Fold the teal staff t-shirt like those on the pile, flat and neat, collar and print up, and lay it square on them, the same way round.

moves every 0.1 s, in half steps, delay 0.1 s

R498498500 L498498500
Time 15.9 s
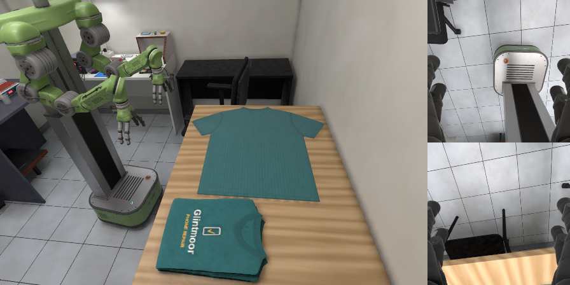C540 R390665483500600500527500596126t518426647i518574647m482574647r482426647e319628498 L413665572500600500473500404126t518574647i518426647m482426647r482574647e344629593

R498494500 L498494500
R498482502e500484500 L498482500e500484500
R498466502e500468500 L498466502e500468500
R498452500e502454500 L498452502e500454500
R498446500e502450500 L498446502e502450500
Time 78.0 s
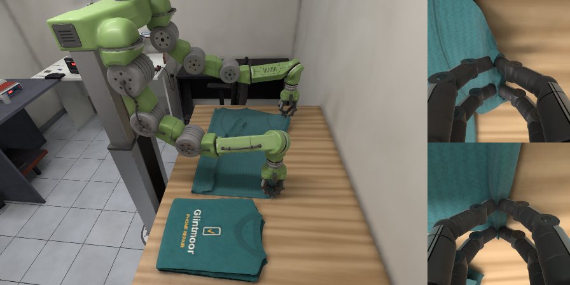C540 R549689406504600500599496487000t518491648i518507648m482506648r482490648e470632422 L590678525500600500599500487000t519503647i518487647m482491648r482506647e512612527

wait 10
R496494501500500498500 L490490500
R492490501499500496500 L486484502500500498500
R488486500499500496500 L480478501
R486486502499500496500 L477476503498500498500
R486484502499500494500 L475474502499500496500
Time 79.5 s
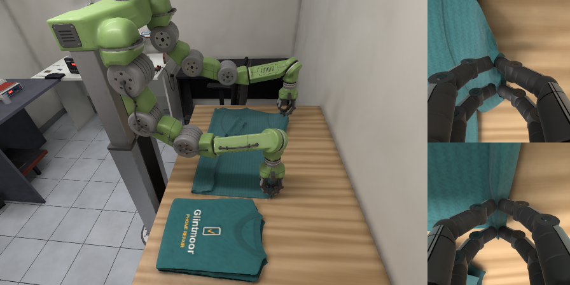C540 R547687406507600499599493487000t518492648i518507649m482506648r482490648e467633422 L587674526501600500599499487000t519503647i518487647m482491648r482506647e508616527

R485484504501500494500 L473474502
R481484503501500494500 L471474504500500498500
R482486501499500492500 L469474503500500498500
R480488501499500492500 L467474503499500496500
R477486503499500494500 L467476503
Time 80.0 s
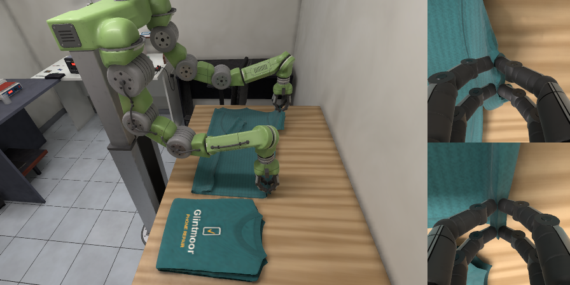C540 R543683407514599499598486487000t518492648i518507649m482506648r482490648e460635424 L579667526505600499599495488000t519503647i518487647m482491648r482506647e500621528

R477488503499500494500 L467478505500500498500
R477490503499500494500 L469480503500500498500
R479492503499500494500 L471484504500502498500
R479494503499500494500 L471486504500502498500
R482496501 L475488502500500498500
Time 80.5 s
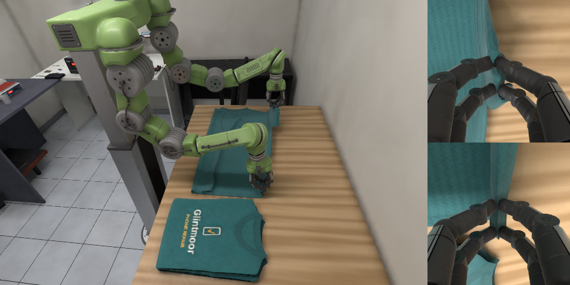C540 R538681408519598498597480488000t518492648i518507649m482506648r482490648e452637425 L572662527508600499599492487000t519503647i518487647m482491648r482506647e493624528

R486496502501500496500 L480490501
R492496501 L488494502
L494498501500500500500
hold
hold
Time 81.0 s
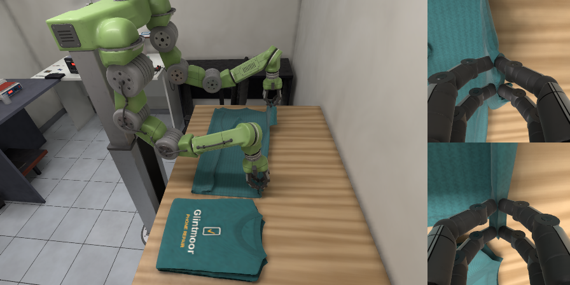C540 R536680408521598498597479488000t518492648i518507649m482506648r482490648e450638426 L569661528509600499599491487000t519503647i518487647m482491648r482506647e491624528

hold
hold
hold
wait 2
R502500498 B498500500
R506498499 B496500500
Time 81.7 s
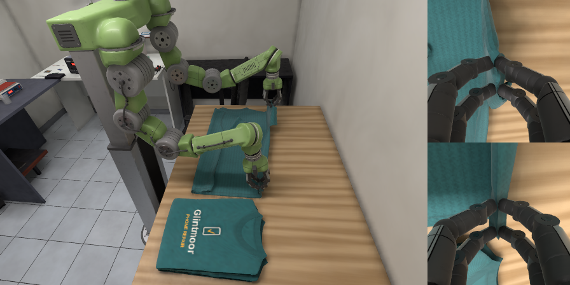C540 R536680408521598498597479488000t518492648i518507649m482506648r482490648e450638426 L569661528509600499599491487000t519503647i518487647m482491648r482506647e490624528

R508498499 B494500500
R508498499 B493500500
R512498498 B492500500
R517498496 B490500500
R521500497 B489500500
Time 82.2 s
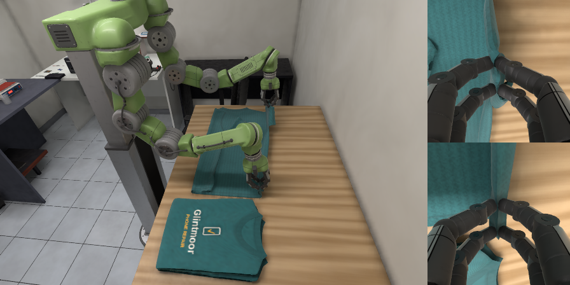C540 R536680408521598498597479488000t518492648i518507649m482506648r482490648e450637425 L564661528509600499599491487000t519503647i518487647m482491648r482506647e486624529

R523498497 B488500500
R523496497 B487501500
R525498496 B485501500
R527498496 B485500500
R529498496 B484500500
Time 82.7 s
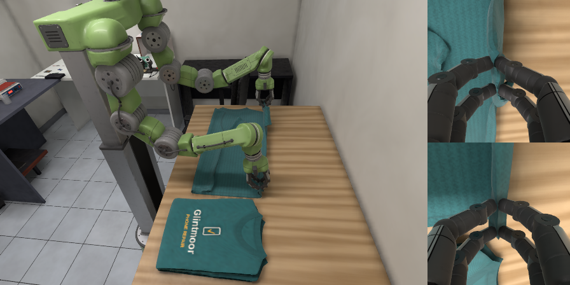C540 R536680408521598498597479488000t518492648i518507649m482506648r482490648e449636425 L558661529509600499599491487000t519503647i518487647m482491648r482506647e479624529

R529498496 B484500500
R531498497 B483501499
R531498497 B483500499
R531498497 B483500500
R529496496 B484500500
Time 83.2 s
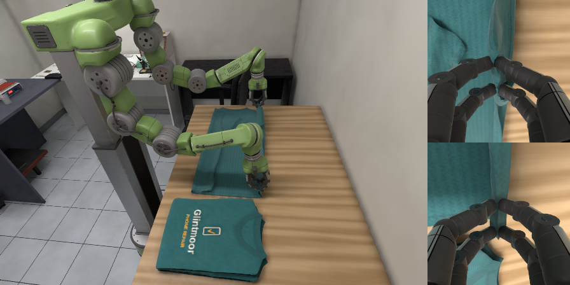C540 R536680408521598498597479487000t518492648i518507649m482506648r482490648e448633424 L549661530509600499599491487000t519503647i518487647m482491648r482506647e470624530

R529498494e519496497 Le500492500 B484501500
R529500496 Lr500458467 B484501500
R527498498 B485500500
R527496498 B485500500
R525498496 B486500500
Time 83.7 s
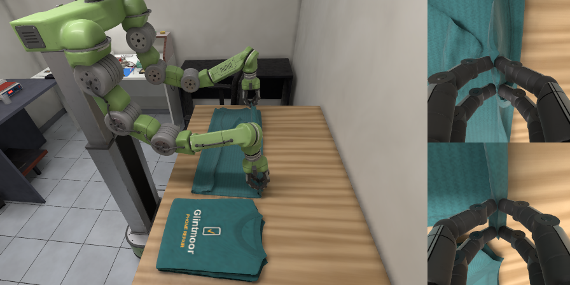C540 R536680408521598498597479488000t518492648i518507649m482506648r482490648e448630424 L541661531509600499599491487000t519503647i518487647m482491648r482506647e462623531

R521498495 B487501500
R519498497 B489500500
R518498499 B490500500
R516500498 B491500500
R512498498 B492501500
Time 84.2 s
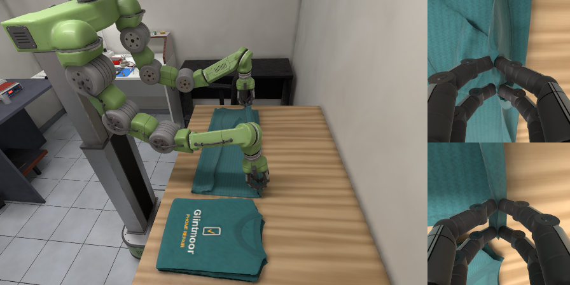C540 R536680408521598498597479488000t518492648i518507649m482506648r482490648e447628424 L535661532509600499599491487000t519503647i518487647m482491648r482506647e456623532

R508498499 B494500500
R504498499 B496500500
R504498499 B497500500
hold
hold
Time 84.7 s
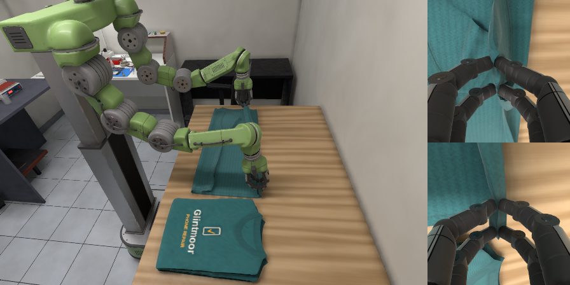C540 R535680408521598498597479487000t518492648i518507649m482506648r482490648e447627424 L533661532509600499599491487000t519503647i518487647m482491648r482506647e454623533

hold
hold
hold
hold
hold
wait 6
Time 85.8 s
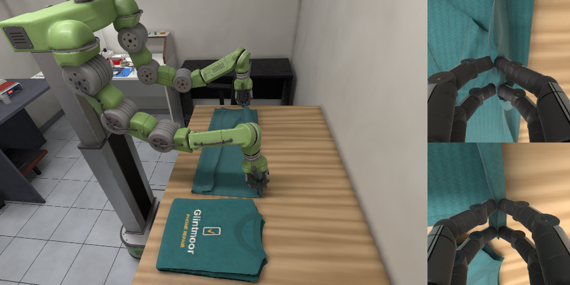C540 R535680408521598498597479487000t518492648i518507649m482506648r482490648e447627424 L533661532509600499599491487000t519503647i518487647m482491648r482506647e454623533

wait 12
R490498500499500496500 L490502500499500496500
R482498501499500492500 L481508503499500492500
R475498504500500490500 L475512504500500490500
R473498504500500488500 L473512504498500488500
R473500504498500488500 L471514504498500488500
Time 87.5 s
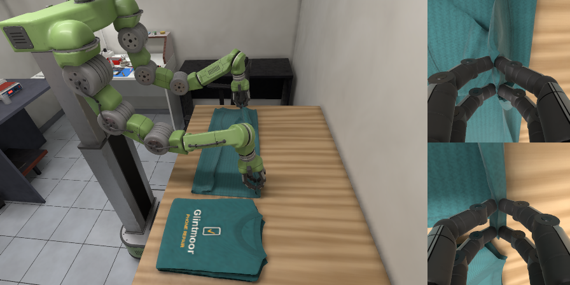C540 R532680408528596497595472488000t518492648i518507649m482506648r482491648e439632425 L529664533516599498598484487000t519503647i518487647m482491648r482506647e446629533

R471502504498500486500 L471518504498500486500
R471502504498500486500 L471522504498500486500
R471504504496500483500 L471524506498500484500
R471506504496500483500 L469526505498500484500
R469506503499500482500 L469528503496500483500
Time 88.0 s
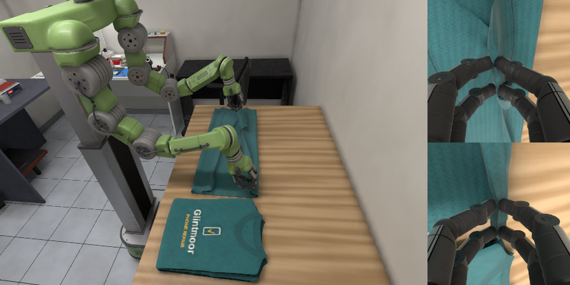C540 R525681409541591495590459489000t518492648i518507649m482506648r482491648e425639428 L522670534529596497595471488000t519503647i518487647m482491648r482506647e431638533

R471508502499500482500 L471528504497500481500
R473510502497500481500 L473528504499500482500
R475510502496502483500 L475530502499500482500
R477510503498502484500 L479530503496500483500
R481512503498500484500 L479528503496500483500
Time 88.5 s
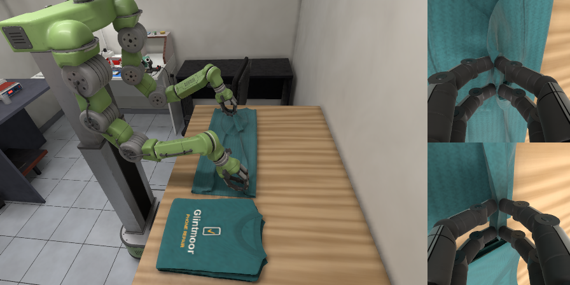C540 R519683410555583493583445489000t518492647i518507649m482506648r482491648e410645431 L516678534544590494589455489000t519503647i518487647m482491648r482506647e415645533

R483512504498500486500 L481526503498500484500
R486512502498500486500 L484526502498500486500
R488512502498500488500 L488524502498500488500
R490510500498500488500 L490520500500500490500
R490508500498500490500 L490516500500500490500
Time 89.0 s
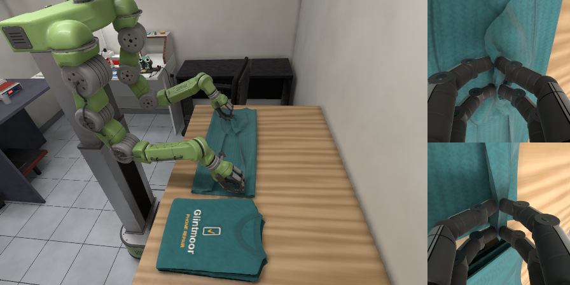C540 R516687410565576492575435490000t518492647i518507649m482506648r482491648e401647433 L512684535555584493583445489000t519503647i518487647m482491648r482506647e403647532

L494510501
hold
hold
hold
hold
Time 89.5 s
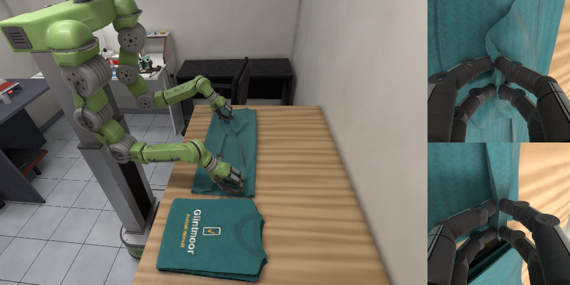C540 R515687410566574491574433490000t518492647i518507649m482506648r482491647e399647433 L512686535557582493581443489000t519503647i518487647m482491648r482506647e401647532

hold
hold
L498498500
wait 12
R498498500500500502500 L496500499r500458468
R498498500501500504500t501523485i500464474m500466475r500535477 L494502499t500479485i500535479m500535477r500469478
R498498500501500504500t501502495i500491491m500493492r500509493 L494502501t500502496i500510494m500508493r500495494
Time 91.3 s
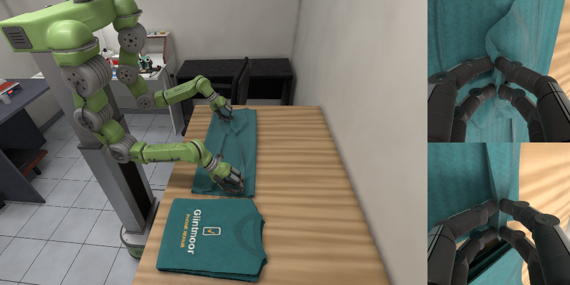C540 R515687410566575491574434490000t518492647i518507649m482506648r482491647e399647433 L512686535557582493581443489000t519503647i518487647m482491648r482506647e400647532

R500498500501500504500t500485499i500515498m500516498r500487499 L494502501t500521499i500489499m500486498r500517499
Rt500482500i500520498m500520498r500481499 Lt500524500i500484500m500481499r500522500
Rt500481501i500524500m500522500r500478501 Lt500523501i500479502m500478501r500524502
Rt500492501i500513501m500512501r500488501e500524500 Lt500509500i500489501m500489501r500512501
Ri500504501m500503501r500497501e500526500 Lt500501500i500497500r500503500
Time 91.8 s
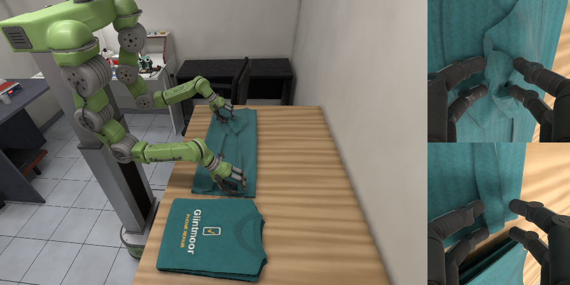C540 R515687410564577492576436490037t518473646i518526646m482526646r482474646e401647433 L511686535557582493581443489039t519528646i518473646m482473646r482527646e400647532

Rt500502500e500524500 Li500501500m500501500r500499500
Ri500498500r500502500e500524500
Rt500505499i500494499m500494499r500507499e500524500
Rt500501500i500499500m500499500r500501500e500524500
Re500524500
Rm500502500e500524500
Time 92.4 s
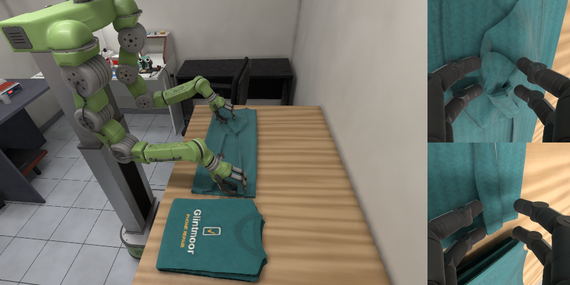C540 R515687410564577492576436490035t518474646i518526647m482526646r482475647e401647433 L511686535557582493581443489038t519527646i518473647m482473646r482527646e400647532

Rt500499500e500524500
Re500524500
Rt500499500e500524500
Re500524500
Re500524500 L500500500
Re500524500
Re500524500
Re500524500
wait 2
R496500501501500506500 L494500501501500506500
R492500501502500512500 L492500501502500514500
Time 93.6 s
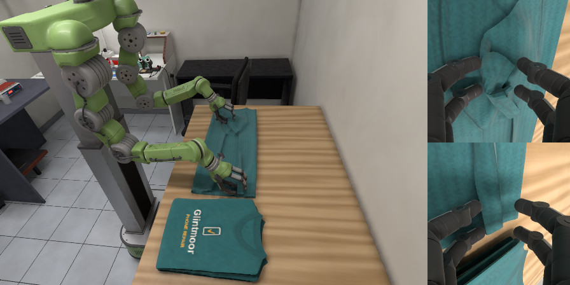C540 R515687410563577492576436490036t518474646i518526647m482526646r482475647e401647433 L511687535556582493582443489038t519527646i518473647m482473646r482527646e400647532

R490500500501500518500 L490500500501500518500
R490502500503500521500 L490500500501500518500
R490500502503500521500 L488500502503500521500
R486502502503500523500 L484500502503500523500
R484502502502500525500 L482500501502500525500
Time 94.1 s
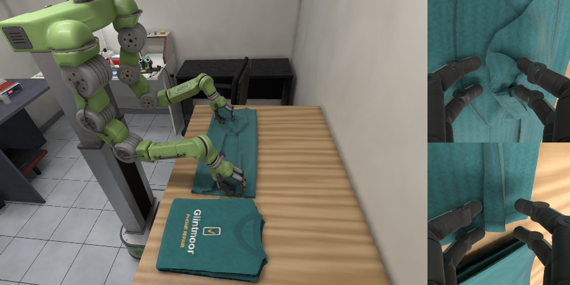C540 R512688411549587494586450489036t518474646i518526647m482526646r482475647e408645431 L508687535542591495590458488038t519527646i518473647m482473646r482527646e408646533

R482502501504500527500 L481502503504500525500
R479502503504500529500 L479502503504500525500
R479504503503500531500 L477502503504500527500
R475504504503500531500 L473504504504500527500
R473502504503500531500 L471502504502500525500
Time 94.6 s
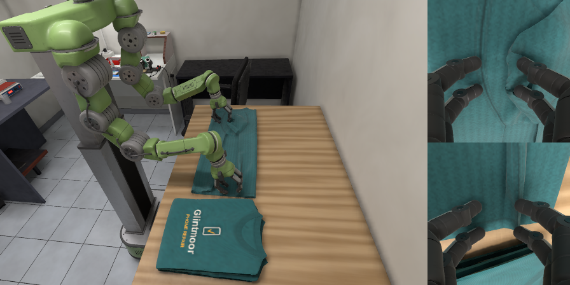C540 R507690411525597496596474488036t518474646i518526647m482526646r482475647e417641430 L502688536519598498597481487038t519527646i518473647m482473646r482527646e416644533

R473498504504500527500 L471500504503500523500
R473496504505500523500 L471498504503500519500
R471494504503500519500 L471496504502500514500
R471490504502500514500 L471492504500500510500
R473484504500500510500 L473488504
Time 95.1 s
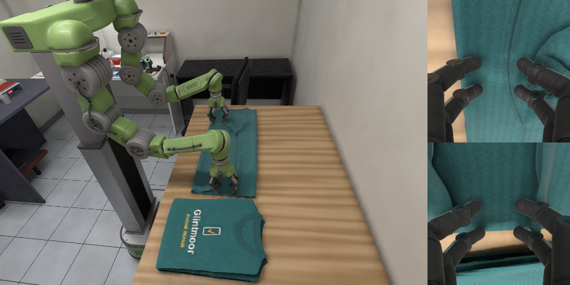C540 R499689412504600500599496487036t518474646i518526647m482526646r482475647e422638429 L495688537502600500599498487038t519527646i518473647m482473646r482527646e417641533

R475480502501500506500 L475484502501500504500
R475476502 L479478503
R475472502500500502500 L484474502
R477466503 L486470502
R479464503 L486466502
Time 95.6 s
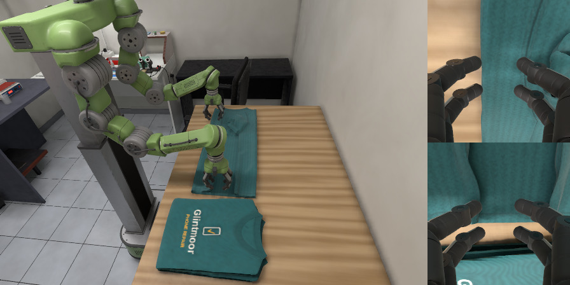C540 R493683413500600500599500487036t518474646i518526647m482526646r482475647e418636429 L489683538500600500599500487038t519527646i518473647m482473646r482527646e414639533

R481462503 L488464502
R484462502 L490462500
R484462502e500492500 L492464501e498472500
R486466502 L492468501
R492478501 L496480501
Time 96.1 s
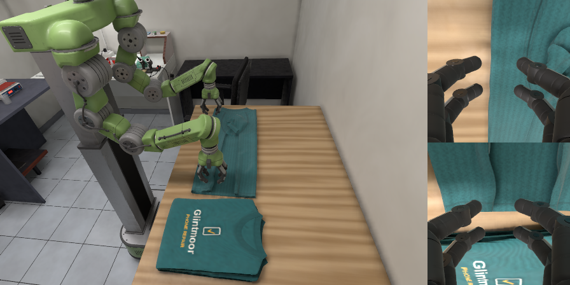C540 R488672414500600500599500487036t518474646i518526647m482526646r482475647e416633430 L487672538500600500599500487038t519527646i518473647m482473646r482527646e413633533

hold
hold
L498498500
hold
L500498500500502500500t500503500i500497500m500497500r500503500
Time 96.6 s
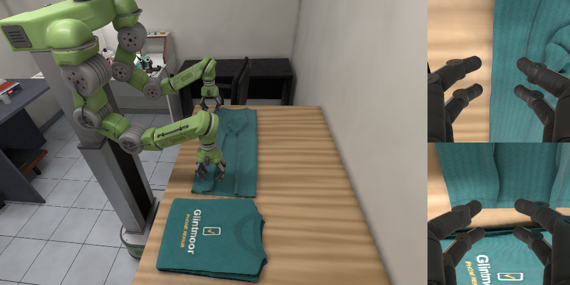C540 R488671414500600500599500487036t518474646i518526647m482526646r482475647e416633430 L486672538500600500599500487038t519527646i518473647m482473646r482527646e413632533

L510498498500508500500t500509500i500491500m500491500r500509500
L523500497498516500500
L531500497498520500500m500494500
L533500495500520498500
L533498495500520498500
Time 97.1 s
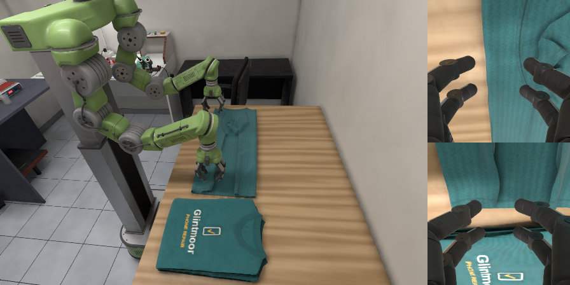C540 R488671414500600500599500487036t518474646i518526647m482526646r482475647e416633430 L492672538500600500597500476055t519536646i518465647m482465646r482536646e419632533

L533498495500522500500
L533498495500524500500
L535498495500524498500
L535498493500524498500
L535498493500526498500
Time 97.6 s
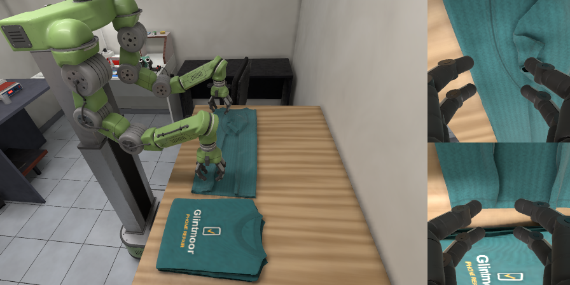C540 R488671414500600500599500487036t518474646i518526647m482526646r482475647e416633430 L502672536500600500590500456056t519536646i518464646m482465646r482536646e428630533

L537498494500528498500
L537498494500528498500
L535498493500528500500
L535498493500528500500
L538498492498530498500
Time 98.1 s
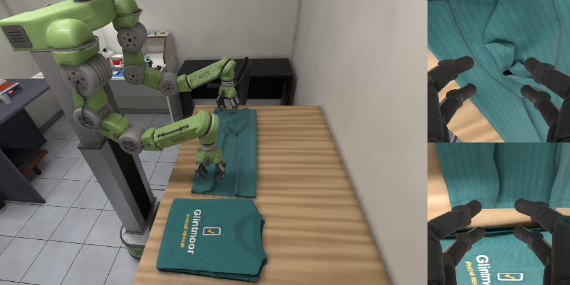C540 R488672414500600500599500487036t518474646i518526647m482526646r482475647e416633430 L512672534499600500576501434056t519536646i518464646m482465646r482536646e438627533

L538500492498528498500
L538502492500528498500
L540506490500528498500
L542510488500528498500
L542514488500528500500
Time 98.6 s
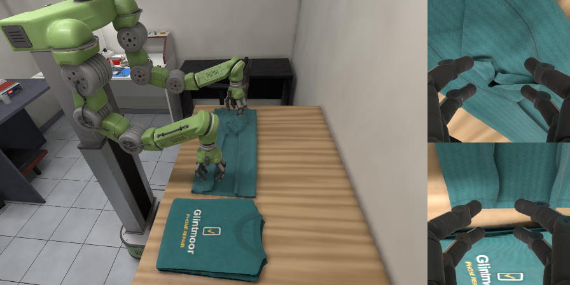C540 R488671414500600500599500487036t518474646i518526647m482526646r482475647e416633430 L523673532500600500556500417056t519536646i518464646m482465646r482536646e448624532

L538516488500528500500
L536520487498530498500
L530522490498530498500
L521522493500528498500
L509524493500522498500
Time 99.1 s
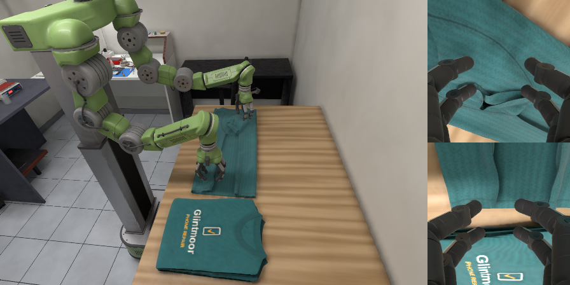C540 R488672414500600500599500487036t518474646i518526647m482526646r482475647e416633430 L534679528499600500529500404056t519536646i518464646m482465646r482536646e457621531

L501528494500516498500
L496530497
L496532499
L494526499
L490518498
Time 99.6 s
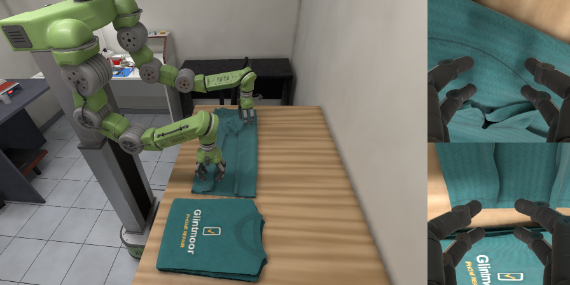C540 R488672414500600500599500487036t518474646i518526647m482526646r482475647e416633430 L534687528500600500522500402056t519536646i518464646m482465646r482536646e457624531

L482510497
L474504496
L465500493
L461500492
L461502492
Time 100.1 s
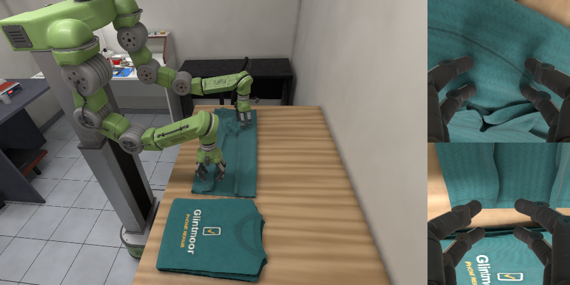C540 R488672414500600500599500487036t518474646i518526647m482526646r482475647e416633430 L527689526500600500522500402056t519536646i518464646m482465646r482536646e449628530

L463502492
L464500495
L464500495
L465502493
L465500493
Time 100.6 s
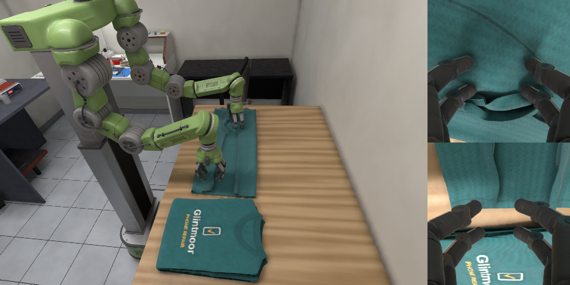C540 R488672414500600500599500487036t518474646i518526647m482526646r482475647e416633430 L519690524500600500522500402056t519536646i518464646m482465646r482536646e440631530

L467500493
L467500493
L469500493
L469498493
L469498493
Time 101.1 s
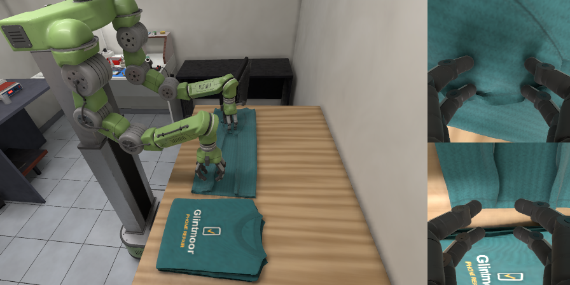C540 R488672414500600500599500487036t518474646i518526647m482526646r482475647e416633430 L510690522500600500522500402056t519536646i518464646m482465646r482536646e432633530

L469498493
L471498494
L474496496
L480494499
L482494501500498500500
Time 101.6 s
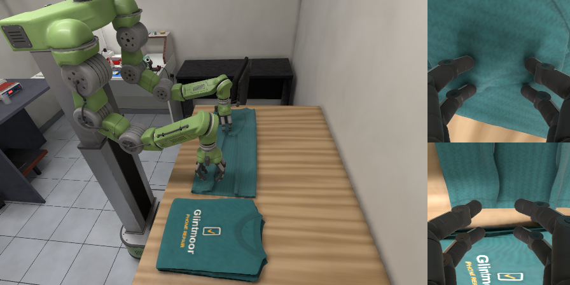C540 R488672414500600500599500487036t518474646i518526647m482526646r482475647e416633430 L503689521500600500522500402056t519536646i518464646m482465646r482536646e426634530

L486490502500496500500
L488484500500496500500
L490478500500496500500
L488474502500496502500
L490472502500494502500
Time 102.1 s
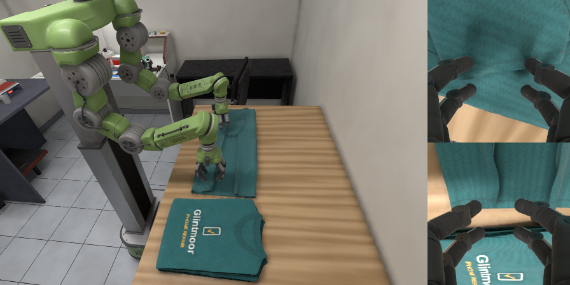C540 R488672414500600500599500487036t518474646i518526647m482526646r482475647e416633430 L500685521500600500525500403056t519536646i518464646m482465646r482536646e424633530

L491470503
L493470503500496500500
L495468503500496500500
L496468501500496500500
L496470501
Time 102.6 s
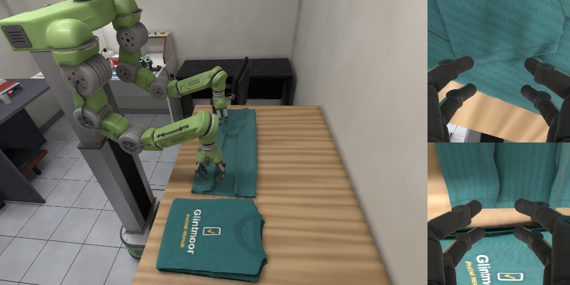C540 R488672414500600500599500487036t518474646i518526647m482526646r482475647e416633430 L498677522500600500529500404056t519536646i518464646m482465646r482536646e423630530

L498482502500498500500
L498494502
hold
L498498500
hold
R498496502
L498498500
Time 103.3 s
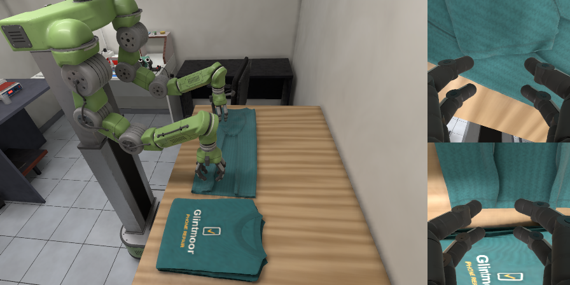C540 R488671414500600500599500487036t518474646i518526647m482526646r482475647e416632430 L498674522500600500530500405056t519536646i518464646m482465646r482536646e423629530

hold
hold
L498498502
hold
hold
R498498500
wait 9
B502500500
B511500500
